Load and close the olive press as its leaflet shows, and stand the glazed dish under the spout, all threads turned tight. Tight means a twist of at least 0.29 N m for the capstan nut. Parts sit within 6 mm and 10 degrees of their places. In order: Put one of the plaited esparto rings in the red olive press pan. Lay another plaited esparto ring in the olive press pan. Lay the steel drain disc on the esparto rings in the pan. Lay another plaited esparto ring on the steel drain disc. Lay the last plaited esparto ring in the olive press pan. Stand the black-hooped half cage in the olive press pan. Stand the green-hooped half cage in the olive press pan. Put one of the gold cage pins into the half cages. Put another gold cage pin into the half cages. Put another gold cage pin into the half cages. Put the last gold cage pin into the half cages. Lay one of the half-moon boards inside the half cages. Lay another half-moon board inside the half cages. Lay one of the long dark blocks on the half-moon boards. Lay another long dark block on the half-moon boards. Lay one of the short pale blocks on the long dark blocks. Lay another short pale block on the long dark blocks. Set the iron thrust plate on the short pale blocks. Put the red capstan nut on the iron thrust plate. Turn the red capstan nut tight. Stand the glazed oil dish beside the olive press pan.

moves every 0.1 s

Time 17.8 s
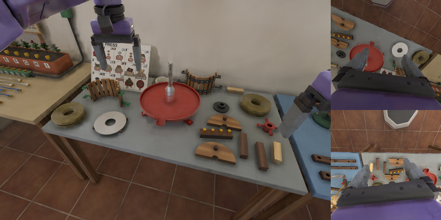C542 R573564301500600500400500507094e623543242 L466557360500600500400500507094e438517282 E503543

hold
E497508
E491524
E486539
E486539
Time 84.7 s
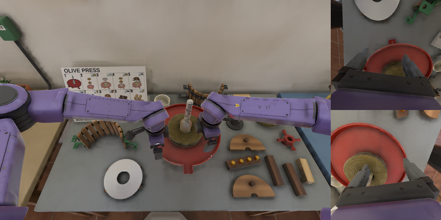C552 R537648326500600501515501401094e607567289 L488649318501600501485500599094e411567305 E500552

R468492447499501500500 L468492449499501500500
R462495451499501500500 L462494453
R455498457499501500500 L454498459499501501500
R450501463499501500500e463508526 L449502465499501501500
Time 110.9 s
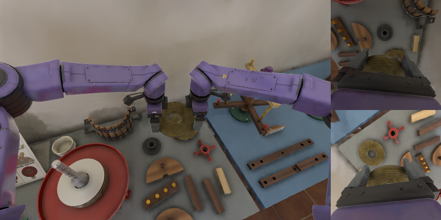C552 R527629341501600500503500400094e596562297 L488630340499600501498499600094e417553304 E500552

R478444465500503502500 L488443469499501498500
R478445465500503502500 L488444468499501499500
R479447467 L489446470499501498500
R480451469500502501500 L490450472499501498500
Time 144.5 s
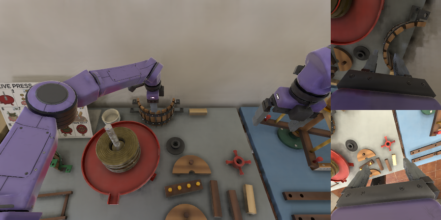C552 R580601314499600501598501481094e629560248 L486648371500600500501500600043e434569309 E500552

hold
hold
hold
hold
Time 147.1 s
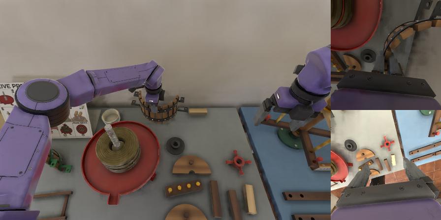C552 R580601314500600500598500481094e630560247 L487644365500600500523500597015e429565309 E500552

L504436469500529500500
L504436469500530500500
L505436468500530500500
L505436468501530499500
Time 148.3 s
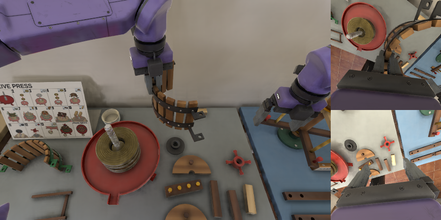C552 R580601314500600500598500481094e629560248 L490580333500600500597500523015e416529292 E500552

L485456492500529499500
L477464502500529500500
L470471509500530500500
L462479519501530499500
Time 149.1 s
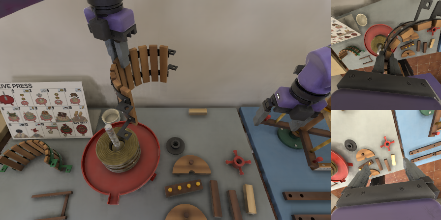C552 R580601314500600500598500481094e630560248 L467564342499600500587500452015e408525285 E500552

L459518529501529499500
L466526524500529499500
L472533519500530500500
L480542514500529500500
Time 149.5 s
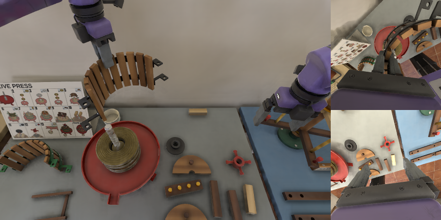C552 R580601314500600500598500481094e630560247 L454573352500600500564500423015e403530286 E500552

L486550510500529500500
L493557505499529499500
L496562502499530500500
L499565499499530500500
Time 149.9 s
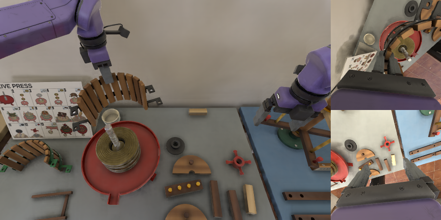C552 R580601314500600500598500481094e630560247 L450593355500600501532501405015e397538289 E500552

L500565498499528500500
L501560497499523500500
L501553495499517500500
L500547493499510500500
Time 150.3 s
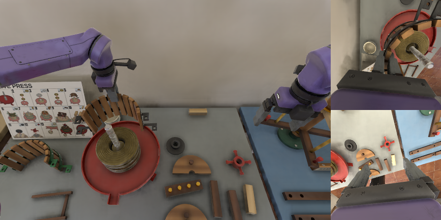C552 R580601314500600500598500481094e630560247 L450616354500600501502501400015e395547291 E500552

L500543490
L500541489
L500540489
L500536490
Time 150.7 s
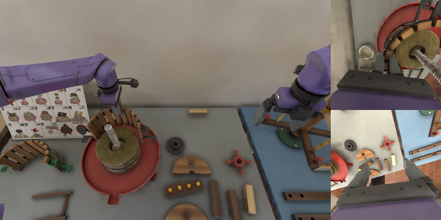C552 R580601314500600500598500481094e630560247 L450632351500600501498501400015e393554293 E500552

L500530491
L500517494
hold
hold
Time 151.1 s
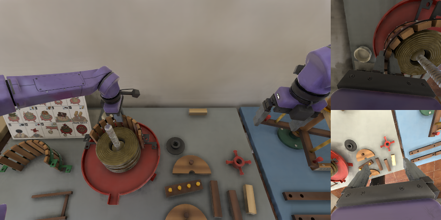C552 R580601314500600500598500481094e630560247 L450640349500600501498501400015e393557293 E500552

hold
L501498499499500500500
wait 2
L500498500499500500500
hold
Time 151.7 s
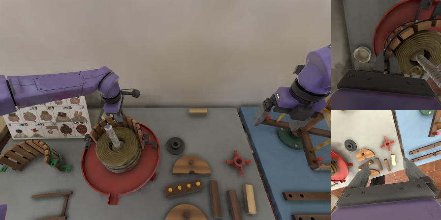C552 R580601314500600500598500481094e630560247 L450640349500600501498501400015e393557294 E500552

hold
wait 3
L500497498
hold
hold
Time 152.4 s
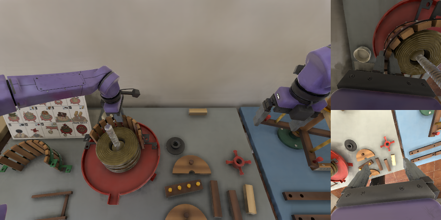C552 R580601314500600500598500481094e630560247 L450640349500600500498500400015e393557294 E500552

hold
L500499495
L501501491
L501503489
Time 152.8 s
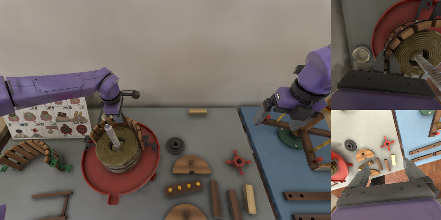C552 R580601314500600500598500481094e630560247 L450641347500600501498501400015e393557293 E500552

L501503490
L500505493
L500506496
L500505498
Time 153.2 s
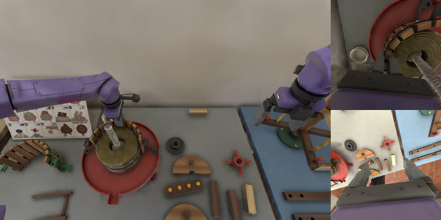C552 R580601314500600500598500481094e630560247 L450643345500600500498500400015e392558293 E500552

hold
hold
hold
L500495499501500500510
L500487499501500500509
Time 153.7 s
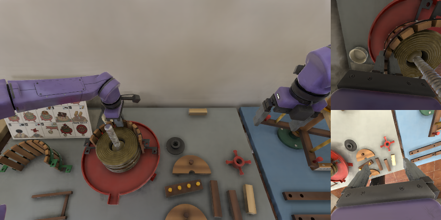C552 R580601314500600500598500481094e630560247 L450643345500600500498500400019e392558293 E500552

L498476499e496493493
L494470499499499500500
L483473498499498499500
L470478496499497498500
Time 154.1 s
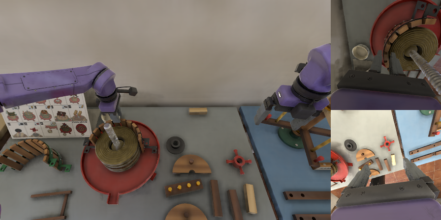C552 R580599314500600500598500481094e629560248 L448633345501600500499500400024e389554290 E500552

L455485493500496497500
L444487491500496496520
L439488490500495496500
L437489491500495496500
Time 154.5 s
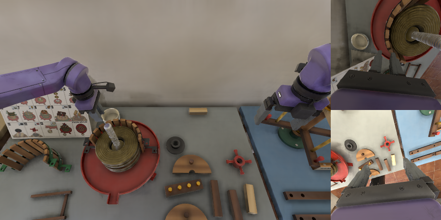C552 R580599314500600500598500481094e630560248 L430628343505600501504501400024e378555277 E500552

L437490491500495496500
L437493491500495496500
L436495491500495496500
L436497491500494496500
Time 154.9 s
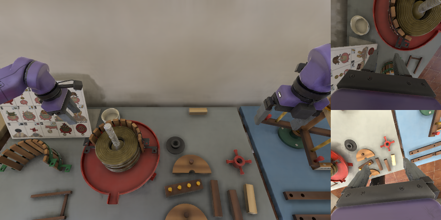C552 R580599314500600500598500481094e629560248 L408625340511599502510501401044e369560262 E500552

L435500491500494496500
L436504491500494496500
L436509491500495496500
L437512492500495497500
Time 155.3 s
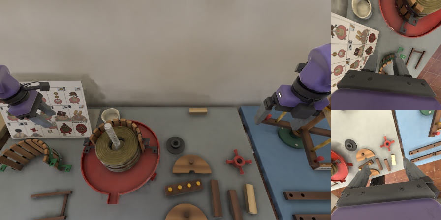C552 R580599314500600500598500481094e629560248 L386625337517599504517501401044e365566252 E500552

L438517492500495497500
L439520492501495497500
L439523492501495496500
L441524492501495496500
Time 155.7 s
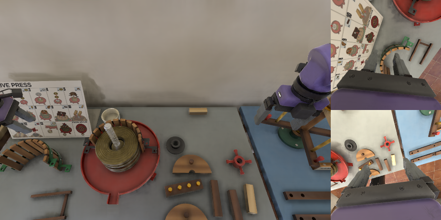C552 R580599314500600500598500481094e629560248 L364632334522597505523500403044e364570249 E500552

L447525493501495497500
L456526494501496498500
L471526496501497499500
L485524499
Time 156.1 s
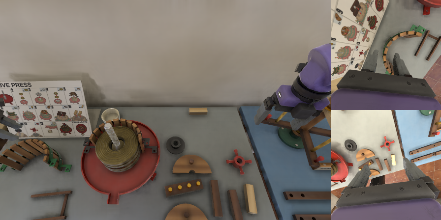C552 R580599314500600501598500481094e630560248 L348641332525596507528500404044e365569252 E500552

L495516500
L499508500
hold
hold
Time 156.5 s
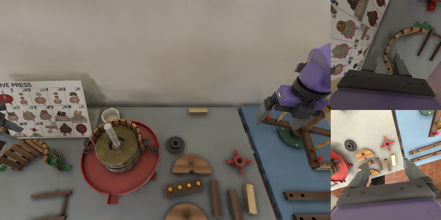C552 R580599314500600500598500481094e629560248 L346645332525596508528500404044e365569254 E500552

hold
hold
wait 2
L500510499
L500521498
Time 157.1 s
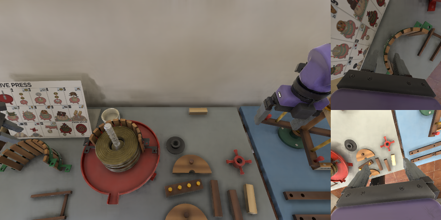C552 R580599314500600500598500481094e629560248 L346646332525596508528501404044e365569254 E500552

L500531497
L500532498
L500529499500499500500
L500522500
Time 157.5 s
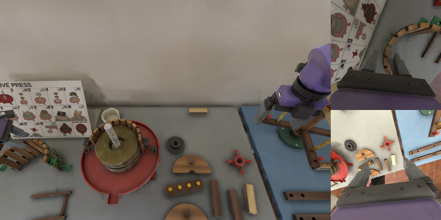C552 R580599314500600500598500481094e629560248 L346657331525597508528500404044e366571257 E500552

L500513500
hold
hold
L500499500500500500460
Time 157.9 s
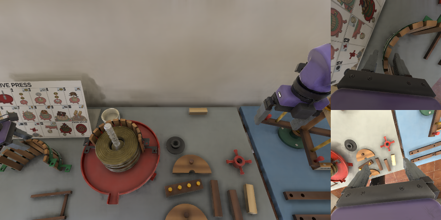C552 R580599314500600500598500481094e629560248 L346660331525597508529500404044e366571259 E500552

L500499500500500500460
L500500500500500500470
hold
hold
hold
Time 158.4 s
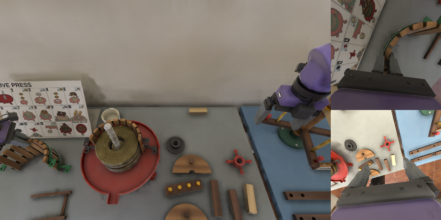C552 R580599314500600500598500481094e629560248 L346660331525597508529500404015e366571259 E500552

L500491500
L500481500500499500500
L500467501500495500500
L501457500500489499500
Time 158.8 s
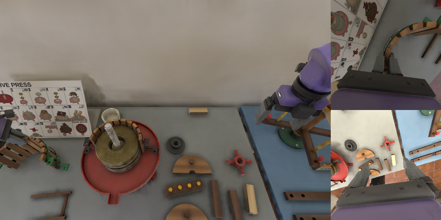C552 R581599314500600500598500481094e630560247 L346654331524597508532500405015e366570255 E500552

L501444500500482499500
L501436501500476499500
L501431501500472499500
L501431501500471499500
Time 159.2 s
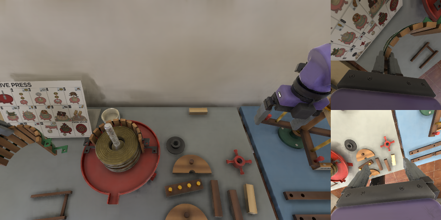C552 R580599314500600500598500481094e630560248 L346632332520597515558501418015e364572246 E500552

L501432501500471499500
L502433501500471498500
L505437499500471498500
L510441497500472499500
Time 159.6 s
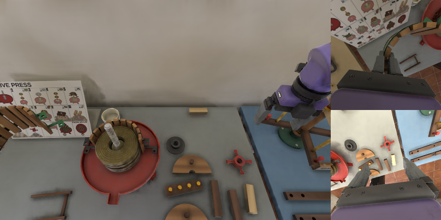C552 R580599314500600500598500481094e630560248 L347610332514597521583501444015e363574242 E500552

L516448495500472499500
L522453493501472499500
L529461490501471498500
L535467488501472499500
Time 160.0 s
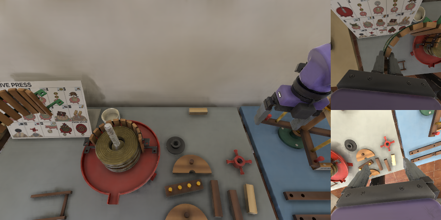C552 R580599314500600500598500481094e630560248 L354595329505597525597501476015e363575240 E500552

L541474485500472498500
L547480483500472499500
L553487481500472498500
L558492479500472499500
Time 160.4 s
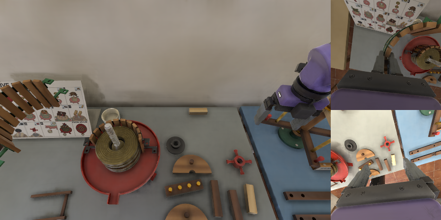C552 R580599314500600500598500481094e630560248 L370589323496597526599501511015e363578237 E500552

L561495478500472498500
L562497477500472499500
L563498476500472498500
L563499476500472499500
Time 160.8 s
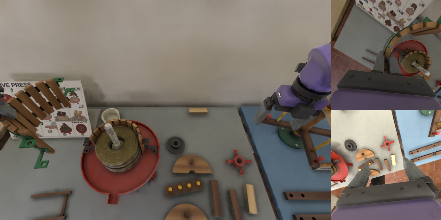C552 R580599314500600500598500481094e630560248 L392589315488597523589501545015e363578238 E500552

L563498476501472499500
L563498476501472499500
L563498476501472499500
L563498476500472499500e507454530
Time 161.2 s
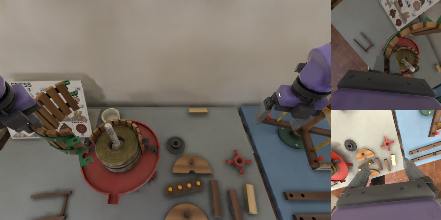C552 R580599314500600500598500481094e630560248 L413589307480596518568501573015e364567245 E500552

L563498476500472499500
L563499476500472499500
L563499476501472499500
L563499476501472499500
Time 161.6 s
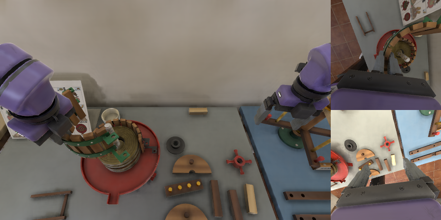C552 R580599314500600500598500481094e629559248 L435589298476596510539500592015e370550259 E500552

L560503477501472499500
L555509479500472499500
L543521483500472500500
L531533487500472500500
